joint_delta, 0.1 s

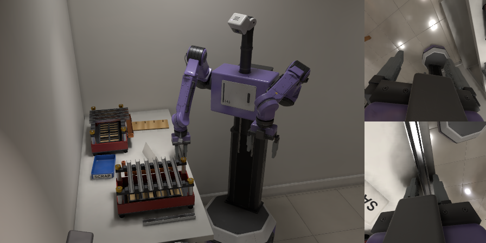R joints 142 -13 5 117 24 -28 143, 431 -185 898, 0 0 -100, -64 77 0, 34. L joints 141 18 17 64 5 -97 36, 601 301 1162, 0 0 -100, 0 -100 0, 94. Torso joints 782. Base. Camera 1882 682 1975, -76 -45 -46, -50 86 -1

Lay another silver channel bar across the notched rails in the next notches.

R496500500499500504498500 B500500500
